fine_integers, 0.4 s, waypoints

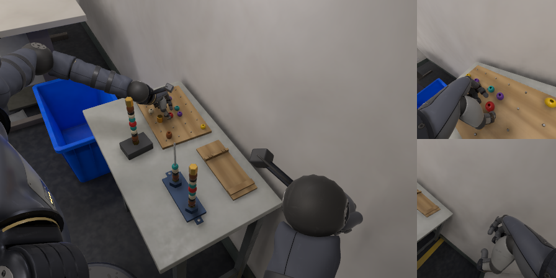R 478 -391 385, 0 0 -100, 100 0 0, 21, tips 16 22 106, 17 73 107, 6 44 74, -10 40 66, -22 39 59. L 633 317 42, 27 -25 -93, -67 -74 0, 21, tips 15 -22 124, 15 -73 125, 6 -43 74, -10 -40 66, -21 -39 59. Base. Camera 143 -465 895, 45 50 -74, 78 -62 6
47781,-39088,38518,-22200,-22212,-38,2131,1633,2185,10630,1657,7257,10749,644,4375,7381,-1001,4022,6592,-2150,3925,5933,63312,31675,4202,27628,-10562,5289,2138,1486,-2151,12416,1537,-7260,12548,633,-4318,7399,-1020,-4025,6585,-2134,-3947,5928,0,0,0

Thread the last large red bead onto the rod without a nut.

47787,-39090,38509,-22200,-22210,-36,2110,1649,2252,10605,1717,7273,10744,645,4363,7328,-1007,4034,6538,-2080,3858,5946,63315,31734,2975,27638,-10564,5298,2166,1498,-2147,12418,1535,-7303,12543,628,-4358,7375,-1026,-4016,6585,-2098,-3952,5932,3,0,0
